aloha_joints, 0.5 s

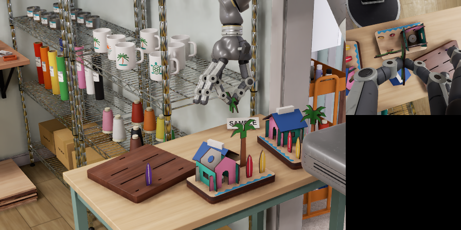R joints -32 23 -27 107 0 82 -108, 492 134 248, -26 18 -95, 22 97 12, 0, tips 0 -11 175, 30 94 176, 0 9 177, -30 95 176. Torso joints 824. Camera -804 1005 837, 82 -43 -38, -48 -88 -4
[-0.557, 0.397, -0.473, 1.860, -0.001, 1.431, -1.884, 0.00, 0.000, -0.011, 0.175, 0.030, 0.094, 0.176, 0.000, 0.009, 0.177, -0.030, 0.095, 0.176, 0.824]

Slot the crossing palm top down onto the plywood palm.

[-0.506, 0.421, -0.430, 1.904, -0.063, 1.385, -2.096, 0.00, 0.000, 0.012, 0.162, 0.030, 0.094, 0.176, 0.000, -0.026, 0.155, -0.030, 0.095, 0.176, 0.824]
